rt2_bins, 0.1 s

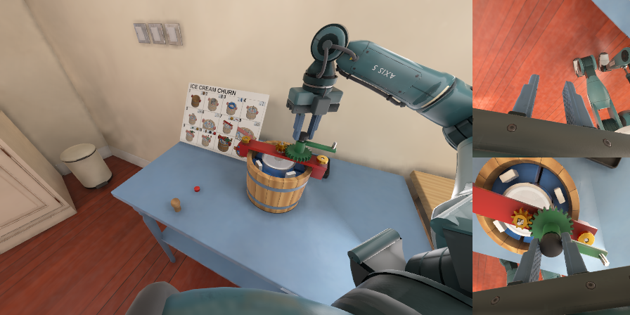R 404 -359 260, 0 0 -100, -29 -96 0, 29. L 387 331 273, 0 0 -100, -44 -90 0, 34. Base. Head -23 39. Camera 108 -33 502, 72 -30 -63, -39 -92 0

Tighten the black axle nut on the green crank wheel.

0 128 128 128 128 128 84 214 128 128 128 128 128 128 176 128 128 128 128 128
